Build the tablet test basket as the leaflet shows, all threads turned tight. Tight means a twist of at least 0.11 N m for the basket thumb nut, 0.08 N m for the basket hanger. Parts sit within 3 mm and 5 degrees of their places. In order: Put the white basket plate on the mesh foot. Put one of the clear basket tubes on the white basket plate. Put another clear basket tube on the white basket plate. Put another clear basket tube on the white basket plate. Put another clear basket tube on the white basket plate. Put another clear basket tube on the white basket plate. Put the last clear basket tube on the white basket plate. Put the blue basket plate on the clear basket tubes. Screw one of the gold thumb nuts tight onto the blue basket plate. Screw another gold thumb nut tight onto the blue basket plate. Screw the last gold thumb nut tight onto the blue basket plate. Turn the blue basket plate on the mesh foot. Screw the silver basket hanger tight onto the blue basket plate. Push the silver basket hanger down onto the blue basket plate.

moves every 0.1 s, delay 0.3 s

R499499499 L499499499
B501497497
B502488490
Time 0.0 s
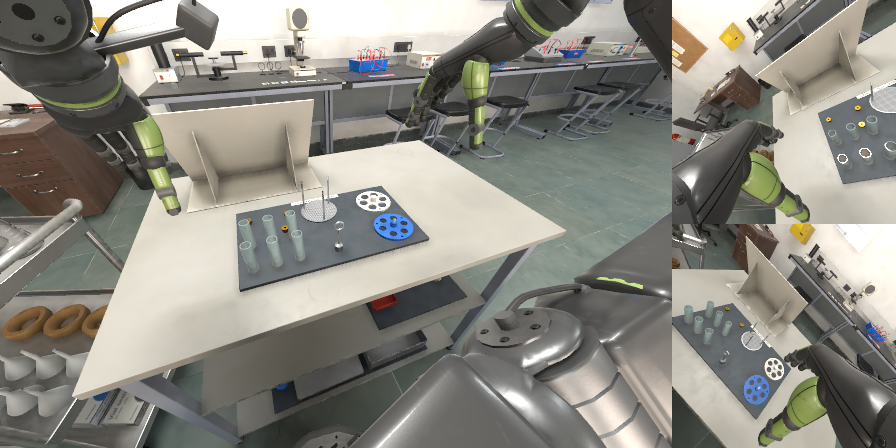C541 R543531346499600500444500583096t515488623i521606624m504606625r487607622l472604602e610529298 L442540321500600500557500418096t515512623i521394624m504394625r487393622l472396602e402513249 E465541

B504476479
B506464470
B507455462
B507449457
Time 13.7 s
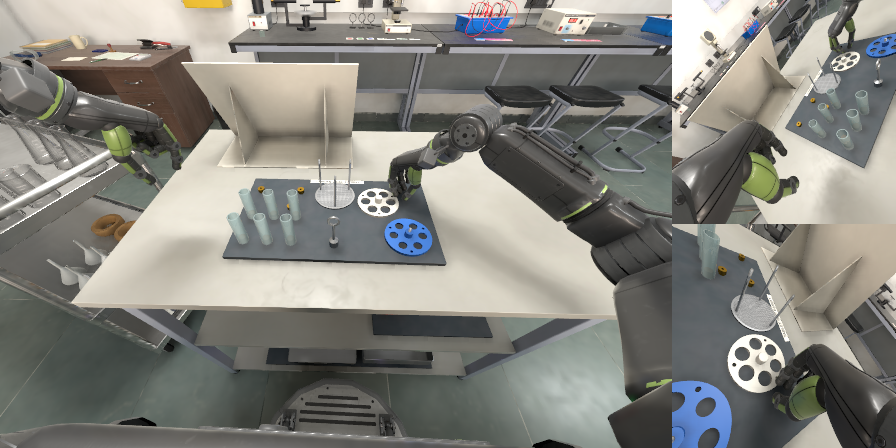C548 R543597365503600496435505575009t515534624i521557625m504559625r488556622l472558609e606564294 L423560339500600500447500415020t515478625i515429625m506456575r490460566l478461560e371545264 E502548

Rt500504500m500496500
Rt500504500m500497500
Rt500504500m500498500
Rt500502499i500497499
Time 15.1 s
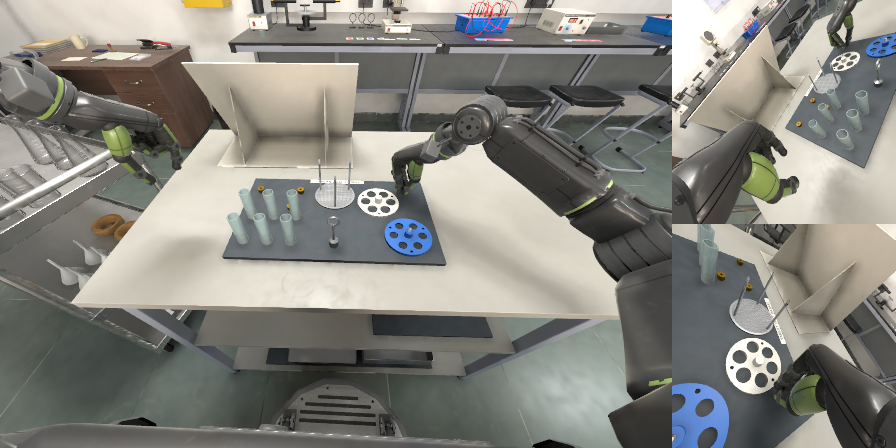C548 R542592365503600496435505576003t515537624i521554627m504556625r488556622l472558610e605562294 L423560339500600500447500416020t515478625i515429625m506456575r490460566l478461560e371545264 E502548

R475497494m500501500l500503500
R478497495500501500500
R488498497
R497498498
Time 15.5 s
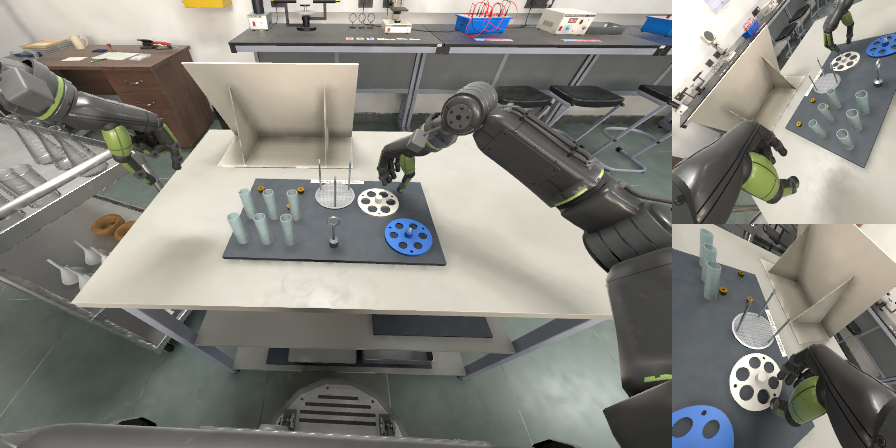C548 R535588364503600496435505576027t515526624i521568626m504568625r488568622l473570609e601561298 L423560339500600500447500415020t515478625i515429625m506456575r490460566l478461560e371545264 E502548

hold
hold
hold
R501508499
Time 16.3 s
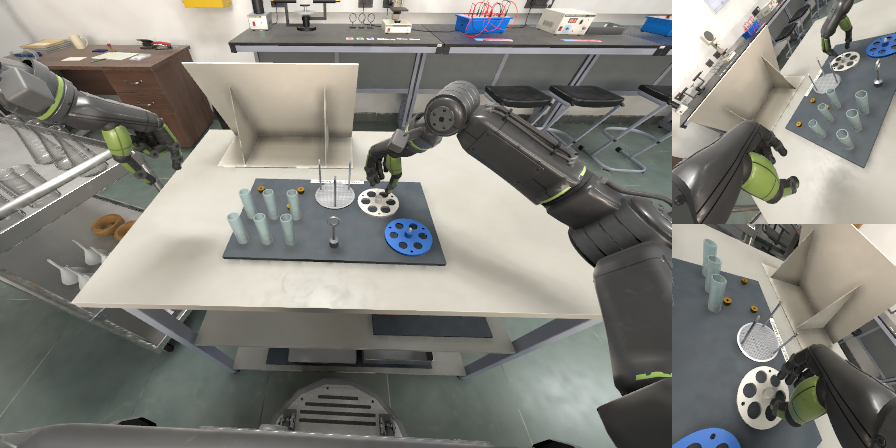C548 R529589363504600496436505577028t515525624i521568625m504568625r488569622l473571609e599561300 L423560339501600500446500416020t515478625i515429625m506456575r490460566l478461560e371545264 E502548

Rt500505500i500495500m500495500r500494500l500495500
Rt500504500i500495500m500495500r500494500l500495500
Rt500504500i500495500m500495500r500494500l500495500
Rt500504500i500495500m500495500r500494500l500495500
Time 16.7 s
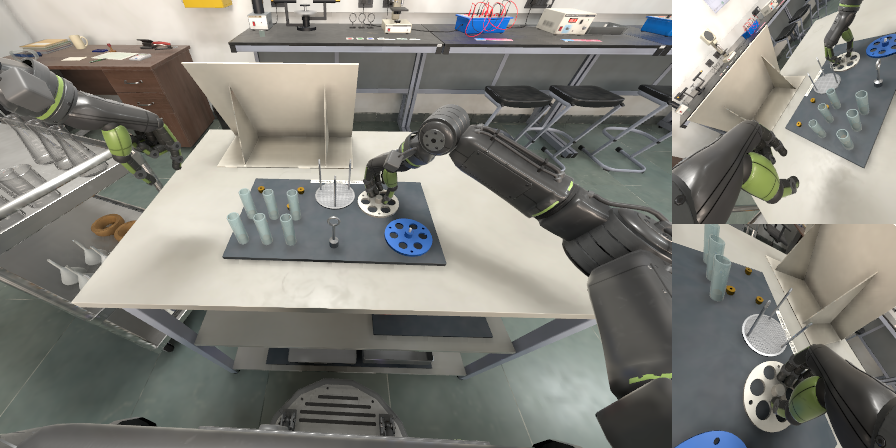C548 R528597363504600496436506577021t515528624i521564625m504565625r487565622l473567609e599565299 L423560339501600500447500415020t515478625i515429625m506456575r490460566l478461560e371545264 E502548

Rt500499500i500499500m500495500r500494500l500495500
Rm500495500r500494500l500495500
Rm500495500r500495500l500495500
Rt500501500m500495500l500495500
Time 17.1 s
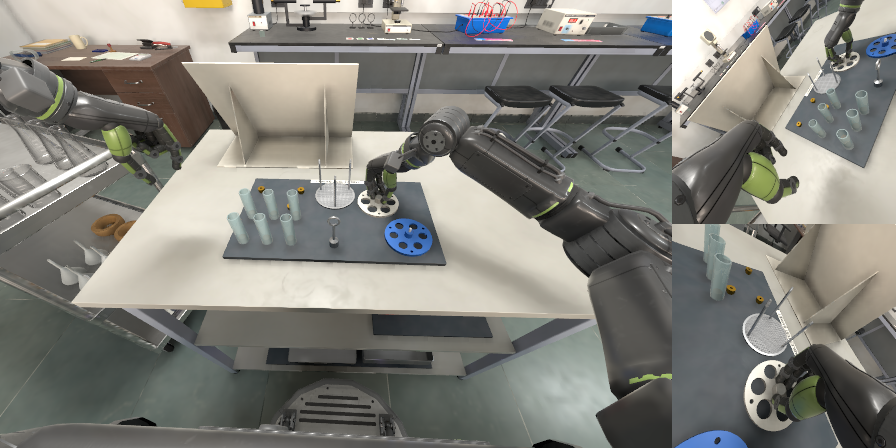C548 R528597363504600496436505577013t515532625i522560626m504559625r487558622l472561609e599565299 L423560339501600500447500415020t515478625i515429625m506456575r490460566l478461560e371545264 E502548

Rt500506499i499497499m500500499r500500499l500497500
Rt501511497i499494498m500500499
Rt500509498i500496499m500501499
Rt501508498i500495499m500498499
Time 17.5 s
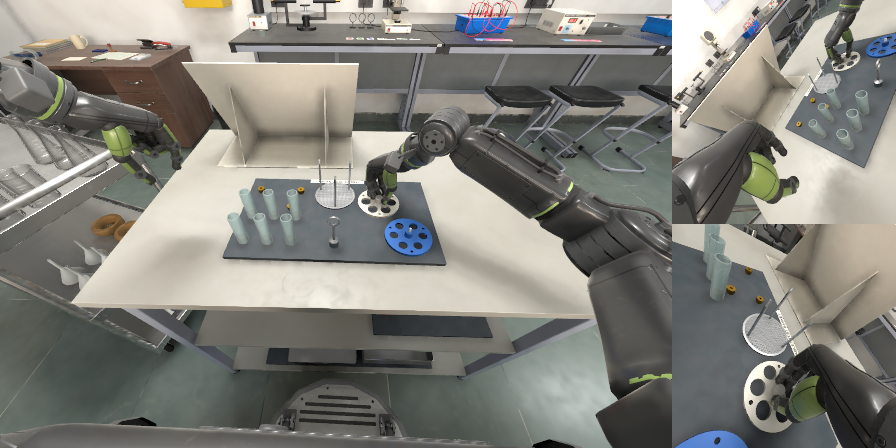C548 R528597363504600496436505577012t515530625i521560626m504554626r487551622l472555609e599565299 L423560339501600500447500415020t515478625i515429625m506456575r490460566l478461560e371545264 E502548

Rt501509498i500494498
Ri499493498m500497499
Rt501510497i499492498m500496499r500499500l500499500
R501495499
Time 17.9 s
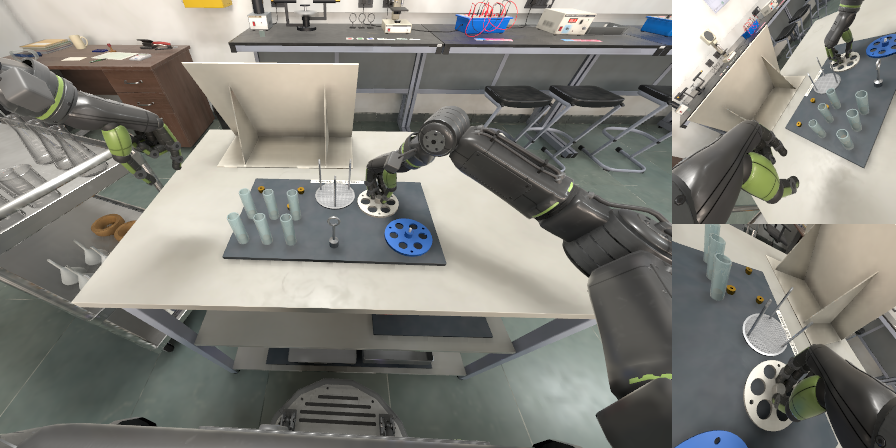C548 R528597363504600496436505577010t515533624i521560626m504556625r487552621l472554609e599565299 L423560339501600500447500415020t515478625i515429625m506456575r490460566l478461560e371545264 E502548

R501478499e499488503
R501459500e498478505
R501449500e495473507
R500450499500499500500e494475506
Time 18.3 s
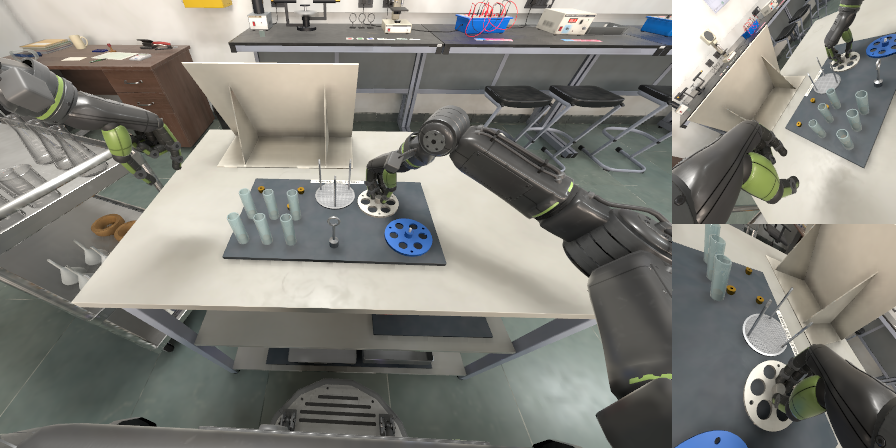C548 R528596363504600496436506577009t515533624i521559626m504555625r487551621l472553609e599565299 L423560339501600500447500416020t515478625i515429625m506456575r490460566l478461560e371545264 E502548

R494456500
R486464503500499500500
R472478507500499500500
R459492510500498500500
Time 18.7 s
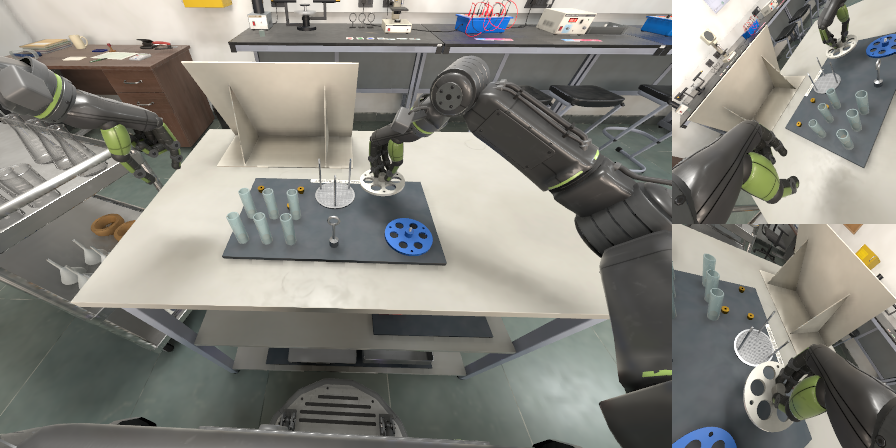C548 R528577363503600496436505576009t515533624i521559626m503554625r487551621l472553609e597554301 L423559339501600500447500415020t515478625i515429625m506456575r490460566l478461560e371545264 E502548

R453500511500498500500
R455501511
R467505507501499501500t500511497i500491497
R480509504t500512496
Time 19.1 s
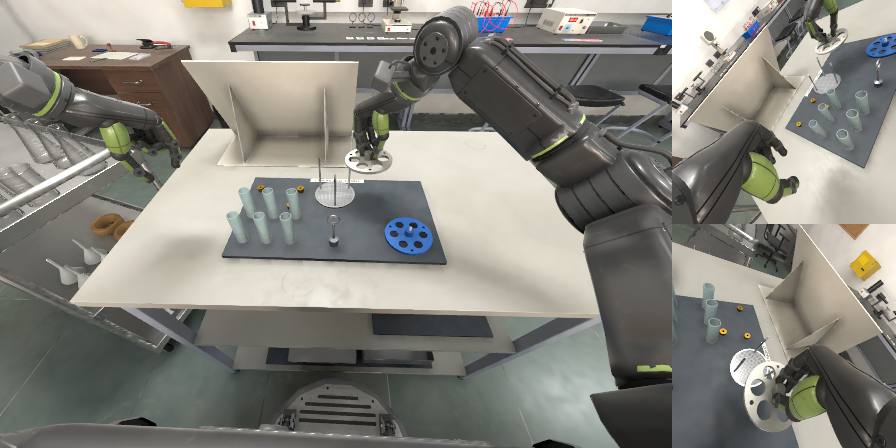C548 R517567366504600496434506575009t515533624i521559626m503554625r487551621l472553609e586548307 L423559339500600500447500415020t515478625i515429625m506456575r490460566l478461560e371545264 E502548

R493507501500499500500t501513496i499490496m501497498
Rt501509498i499492497
R501499499
hold
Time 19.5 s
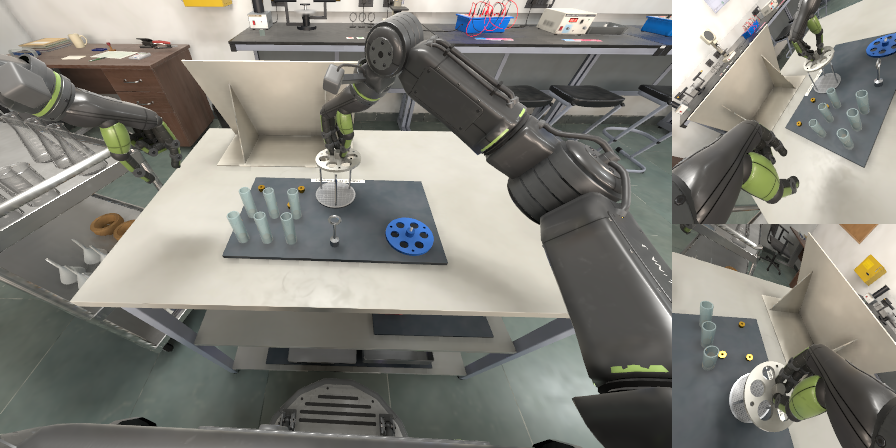C548 R502569370504600496433505574009t514533624i522559626m503554625r487551621l472553609e574547311 L423559339501600500447500415020t515478625i515429625m506456575r490460566l478461560e372545264 E502548

R501499499501501501500t502510497m500498499
R502500499502505504500
R504502499503508507500e513506498
R504503499502506505500e510504498
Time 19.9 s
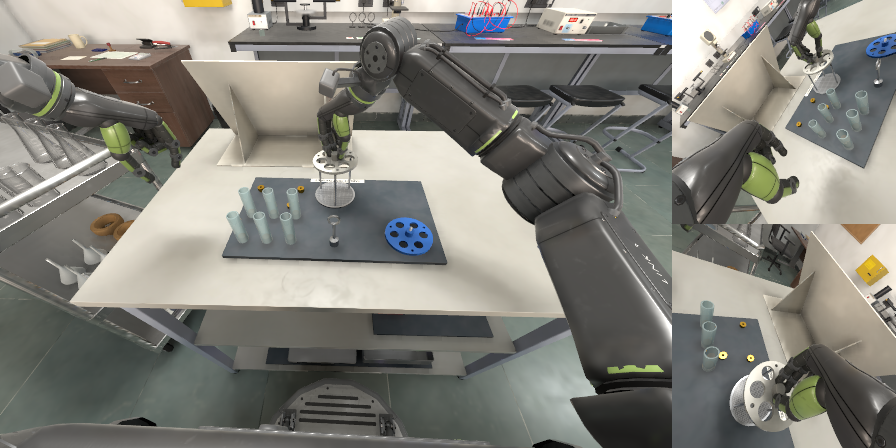C548 R501570370504600496432506573009t514533624i522559626m504554625r487551621l472553609e572548311 L423559339500600500446500416020t515478625i515429625m506456575r490460566l478461560e372545264 E502548

R502502499
hold
hold
R501501499
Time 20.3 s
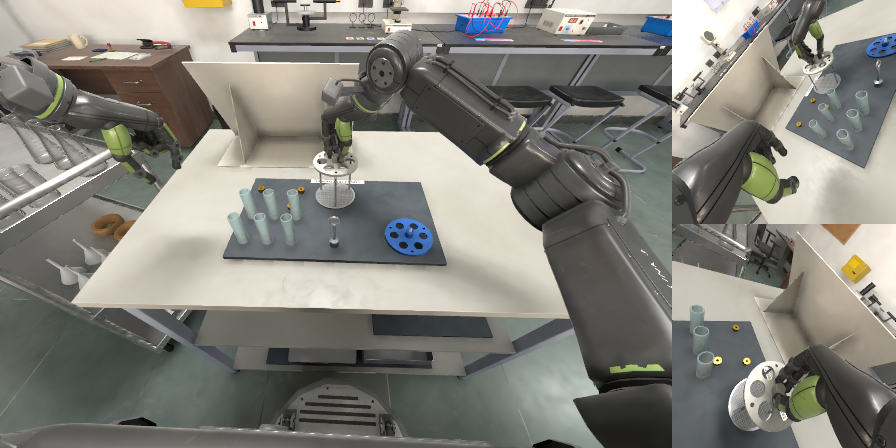C548 R502572370497600499438499579009t514533624i522559626m504555625r487551621l472553609e577550310 L423560339500600500447500416020t515478625i515429625m506456575r490460566l478461560e371545264 E502548

hold
R502499499500501501500
R501499500i499491497
R501501500
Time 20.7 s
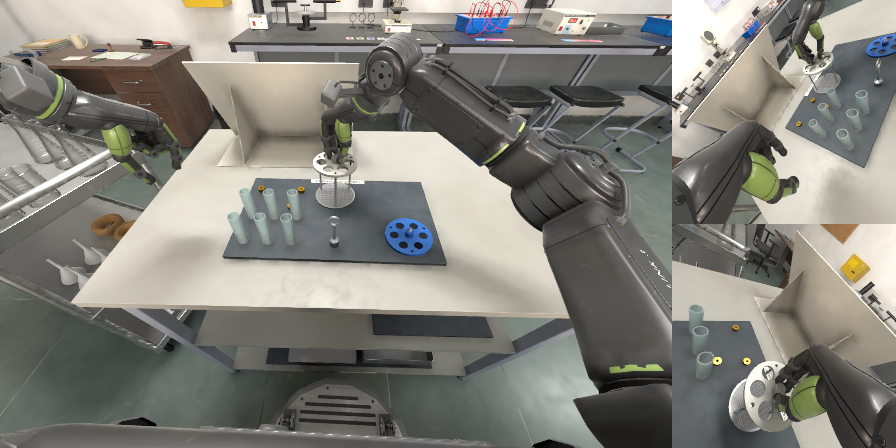C548 R502572370497600499439499579009t514533624i522559626m504555625r487551621l472553609e577551310 L423560339501600500447500415020t515478625i515429625m506456575r490460566l478461560e372545264 E502548

R501502499
hold
hold
hold
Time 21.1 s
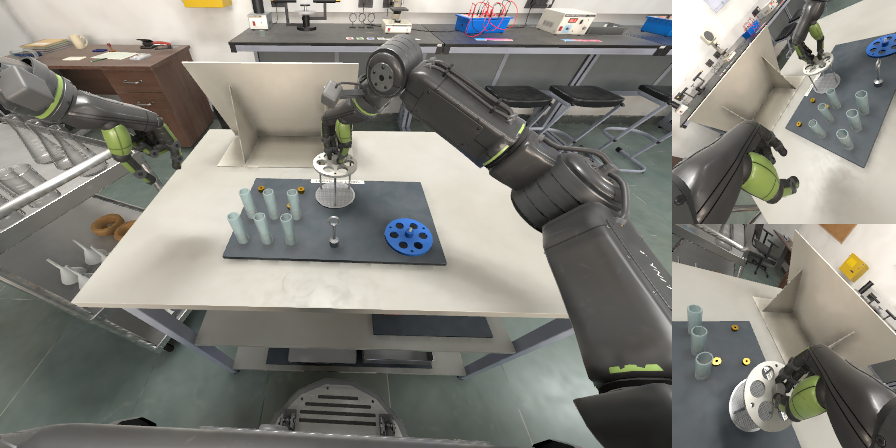C548 R501573370497600499439499579009t514533624i522559626m504555625r487551621l472553609e577551310 L423560339500600500447500415020t515478625i515429625m506456575r490460566l478461560e371545264 E502548

R501502498
R501504498
R501506499
R501505500
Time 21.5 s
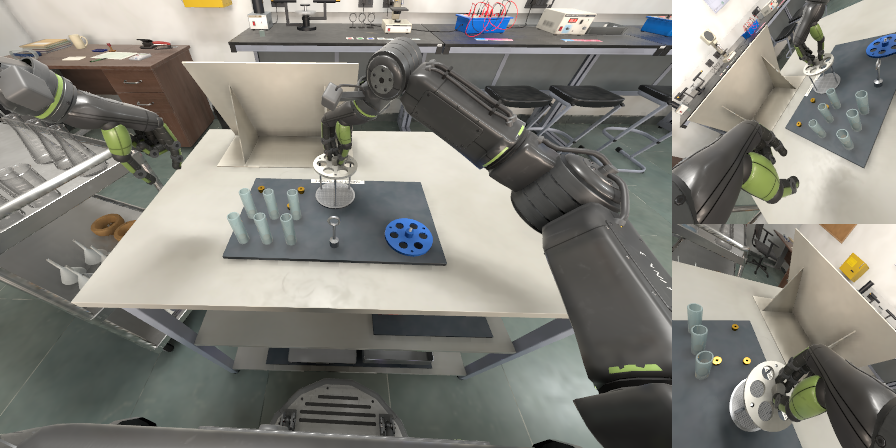C548 R502573370497600499439499579009t514533624i522559626m504555625r487551621l472553609e577551310 L423560339501600500447500415020t515478625i515429625m506456575r490460566l478461560e371545264 E502548

R501507499t503510498
R501511499t503512497i499490497
R501519499t503514496i499490496
R501529499i499489496
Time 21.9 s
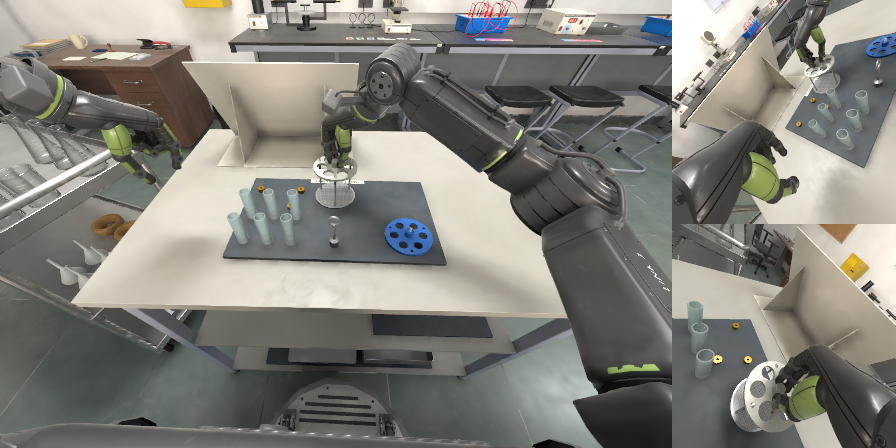C548 R501575370496600499439498579009t514533624i522559626m504554625r487551621l472553609e578553310 L423560339500600500447500416020t515478625i515429625m506456575r490460566l478461560e371545264 E502548

R501527500t503512496i499490496
R501524499t502510497i499491497
R501523498
R501521498m500499500
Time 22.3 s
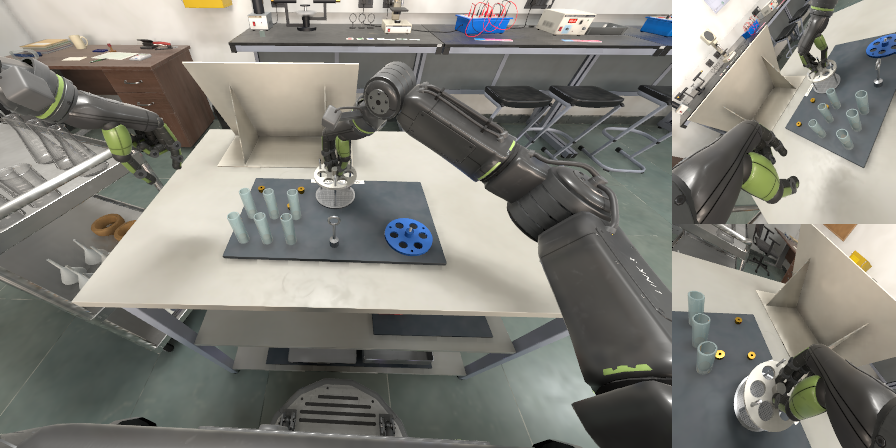C548 R501583370497600499439499579009t515533624i522559626m504554625r487551621l472553609e578557310 L423560339501600500447500415020t515478625i515429625m506456575r490460566l478461560e372545264 E502548

R501515499
R501508499
R501503499
hold
